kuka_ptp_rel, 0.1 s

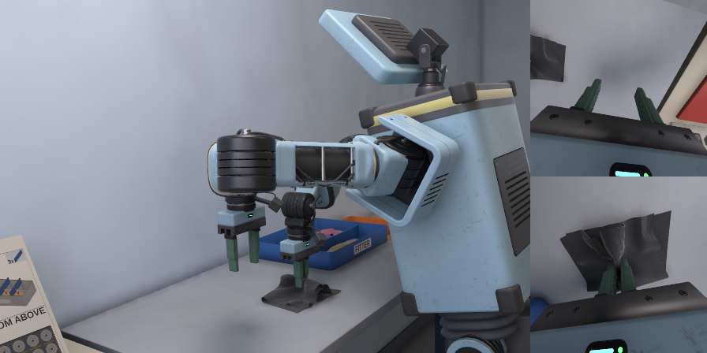R joints 98 -1 -110 90 -94 71 -84, 371 70 42, 0 0 -100, 7 100 0, 9. L joints 130 74 -122 130 -88 81 -127, 338 340 174, 0 0 -100, 1 100 0, 60. Torso joints 497. Base. Camera -451 1272 534, 60 -78 -14, -79 -60 -5

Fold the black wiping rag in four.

R: PTP_REL {A1 0.88, A2 0.32, A3 0.76, A4 0.64, A5 0.70, A6 0.71, A7 0.26}
R: GRIP(4.6)
